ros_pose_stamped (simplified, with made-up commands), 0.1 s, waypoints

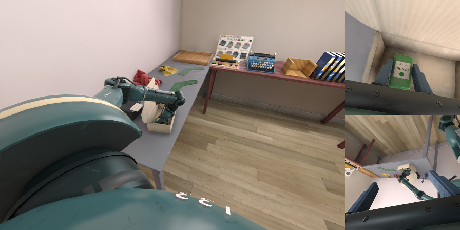R 284 -227 424, 30 67 -68, -92 0 -40, 110. L 412 517 49, -32 46 -83, 82 58 0, 41. Base. Head 46 42. Camera 87 60 587, 52 53 -67, 72 -70 0
right_pose: {position: {x: 0.2837, y: -0.2267, z: 0.4244}, orientation: {x: -0.696, y: 0.596, z: 0.115, w: 0.384}}
right_gripper: {position: 0.1100}
left_pose: {position: {x: 0.4121, y: 0.5166, z: 0.0494}, orientation: {x: -0.440, y: -0.849, z: -0.136, w: 0.259}}
left_gripper: {position: 0.0414}
base: {forward: 0.0000, left: 0.0000, turn_left: 0.000}
head: {pan: 0.802, tilt: 0.733}

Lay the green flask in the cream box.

right_pose: {position: {x: 0.2845, y: -0.2262, z: 0.4245}, orientation: {x: -0.696, y: 0.596, z: 0.115, w: 0.384}}
left_pose: {position: {x: 0.4165, y: 0.5108, z: 0.0398}, orientation: {x: -0.441, y: -0.850, z: -0.135, w: 0.254}}
left_gripper: {position: 0.0398}
base: {forward: 0.0000, left: -0.0002, turn_left: 0.000}
head: {pan: 0.795, tilt: 0.733}
